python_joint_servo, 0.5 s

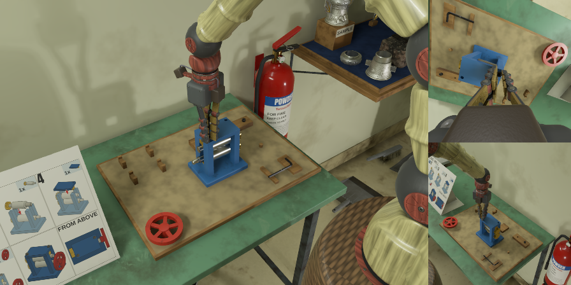R joints 1 14 33 91 0 41 167, 589 -6 182, 0 0 -100, -21 98 0, 10. Torso joints 295. Base. Camera -43 548 880, 56 -51 -65, -69 -73 -2
arm.servo_j([0.012, 0.248, 0.575, 1.593, -0.002, 0.721, 2.918])
arm.gripper.move(0.010)
torso.move(0.295)
base.move(0.000, 0.000, 0.000)

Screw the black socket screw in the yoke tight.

arm.servo_j([0.012, 0.249, 0.572, 1.590, -0.003, 0.727, 2.919])
arm.gripper.move(0.025)
